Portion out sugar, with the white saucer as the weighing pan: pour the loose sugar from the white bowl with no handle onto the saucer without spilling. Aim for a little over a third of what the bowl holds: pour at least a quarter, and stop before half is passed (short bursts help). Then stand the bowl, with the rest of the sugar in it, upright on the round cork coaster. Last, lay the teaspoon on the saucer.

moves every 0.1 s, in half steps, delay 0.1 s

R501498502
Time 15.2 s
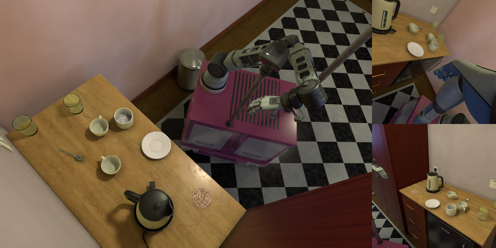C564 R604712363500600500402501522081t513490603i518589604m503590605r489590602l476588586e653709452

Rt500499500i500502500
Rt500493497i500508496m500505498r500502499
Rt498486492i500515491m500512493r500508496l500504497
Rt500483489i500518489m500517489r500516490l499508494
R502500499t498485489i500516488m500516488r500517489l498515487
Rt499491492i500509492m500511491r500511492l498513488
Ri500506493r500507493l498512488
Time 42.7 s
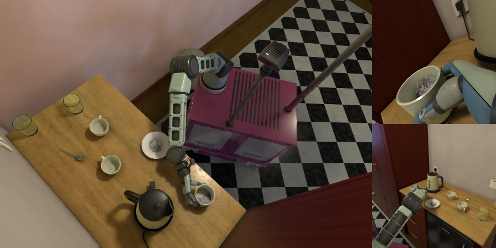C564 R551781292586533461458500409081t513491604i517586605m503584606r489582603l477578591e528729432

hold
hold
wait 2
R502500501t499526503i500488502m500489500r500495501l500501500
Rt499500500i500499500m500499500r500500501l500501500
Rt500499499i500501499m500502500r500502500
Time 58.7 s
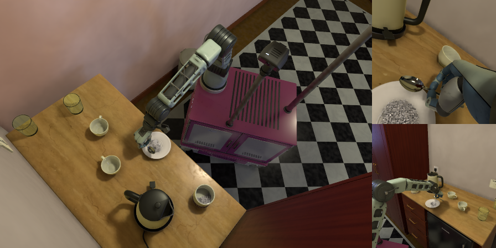C564 R485778348511599491423503436000t515530591i517542592m505537556r492535550l482534545e565698446

R527536498
R520530498
R512522498
R504516501
hold
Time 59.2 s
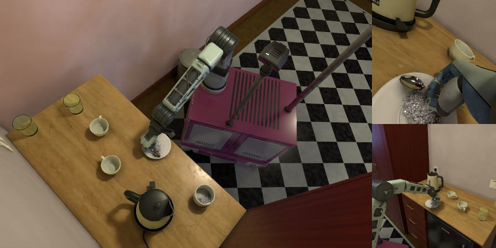C564 R491787347511599491423503436000t515530591i517542592m505537556r492535550l482534545e567699444

R501500502
hold
hold
hold
hold
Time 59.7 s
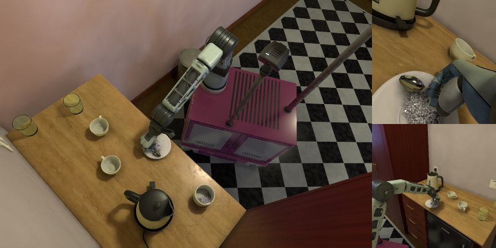C564 R491788348511599491423503436000t515530591i517542592m505537556r492535550l482534545e566699444

hold
R501500502
hold
hold
hold
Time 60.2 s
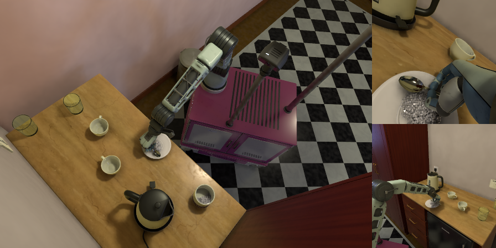C564 R490788348511599491423503436000t515530591i517542592m505537556r492535550l482534545e566699444

hold
hold
hold
hold
hold
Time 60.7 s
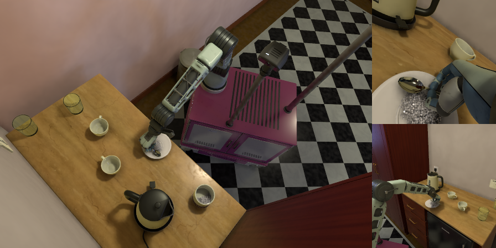C564 R491788348511599491423503436000t515530591i517542592m505537556r492535550l482534545e566699444

hold
hold
hold
hold
hold
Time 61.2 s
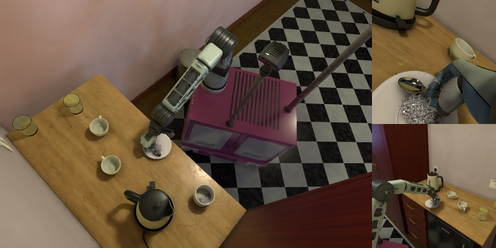C564 R491788348511599491423503436000t515530591i517542592m505537556r492535550l482534545e566699444

hold
Rt500503499i500497498
Rt500498500i499505499m500500502r500500502l500500501
Rt499492500i498514500m500500505r500498503l500500502
Rt500489501i498516500m500500503r500498503l501499504
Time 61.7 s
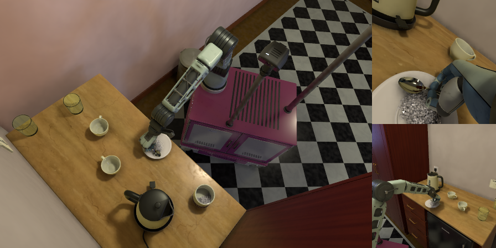C564 R491788348511599491423503436000t514530590i516544591m505537557r492535551l482534546e566699444

Rt500490501i498513500m500500502r500499503l501498503
Rt500495500m500500503r500501503
Rr500500501l500500501
Rr500500501l500500501
hold
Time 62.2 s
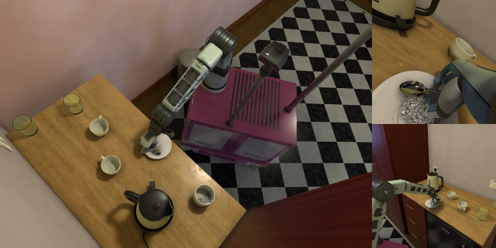C564 R491788348511599491423503436016t514519591i514560591m505537562r492534555l482533549e566699444

hold
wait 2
R502492501
R502480501
R502464501
R505450503
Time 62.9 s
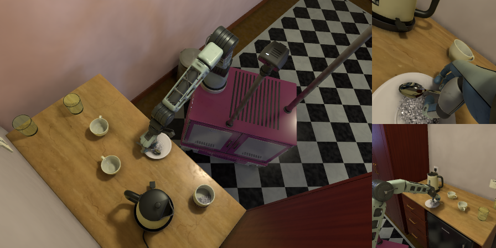C564 R491785348511599491423503436016t514519591i514560591m505537563r492533555l482533550e567699444

R511438509
R522430518
R530428524
R533432526
R528442523
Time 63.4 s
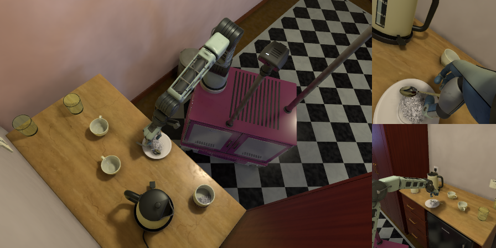C564 R495768352511599491423503436016t514519591i514560591m505537563r492533555l482533550e572694452

R522458516
R516474510
hold
hold
hold
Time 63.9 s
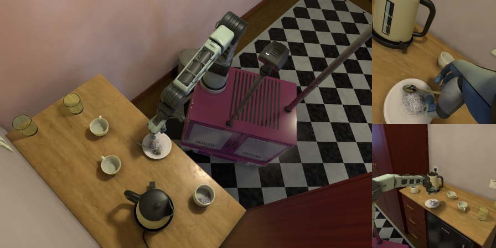C564 R499760355511599491423503436016t514519591i514560591m505537563r492533555l482533550e576690458

hold
hold
hold
hold
hold
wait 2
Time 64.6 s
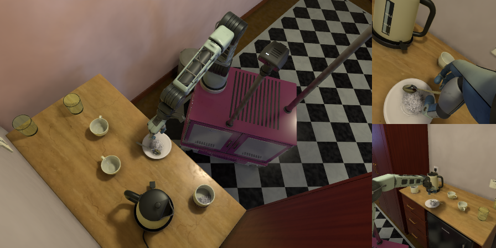C564 R499760355511599491423503436016t514519591i514560591m505537563r492533555l482533550e576690458

hold
hold
hold
hold
hold
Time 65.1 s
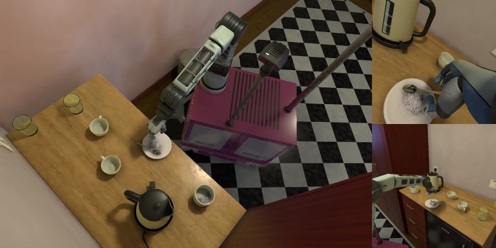C564 R499760355511599491423503436016t514519591i514560591m505537563r492533555l482533550e576690458

done
